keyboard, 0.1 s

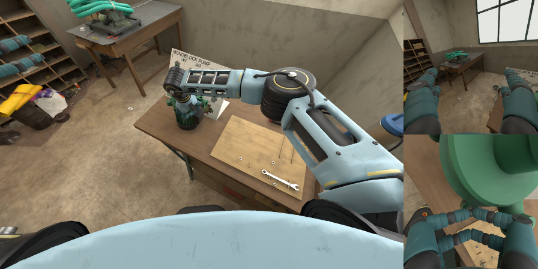R -49 481 429, 14 95 27, 73 -29 63, 3, tips 19 -9 108, 19 10 110, -19 5 107, -19 -5 107. L -455 147 320, -12 7 99, 98 14 11, 112, tips 19 66 131, 19 -66 131, -19 -66 131, -19 66 131. Base. Camera 674, 0 84 54, 100 0 0

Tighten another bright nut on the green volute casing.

R> a4 i2 e10 j3 x3
